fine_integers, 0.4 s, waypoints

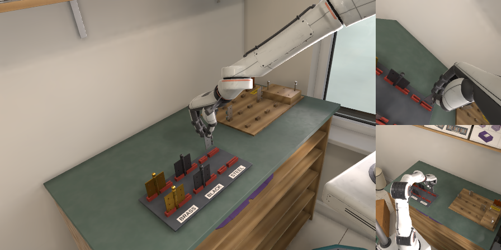R 567 342 131, 11 -10 -99, 97 24 8, 0, tips 22 55 176, 34 74 178, 10 75 177, -15 61 79, -31 59 72. Base. Camera -154 782 671, 76 -39 -51, -51 -85 -11
56683,34233,13141,18509,23568,-183,0,2150,5537,17606,3387,7365,17796,954,7484,17734,-1475,6089,7905,-3134,5947,7175,0,0,0

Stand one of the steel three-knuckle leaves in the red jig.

55904,37381,11571,18477,23736,57,0,2353,7377,16947,3095,6416,17419,851,6648,17335,-1513,6140,7874,-3064,5939,7168,37,-32,1
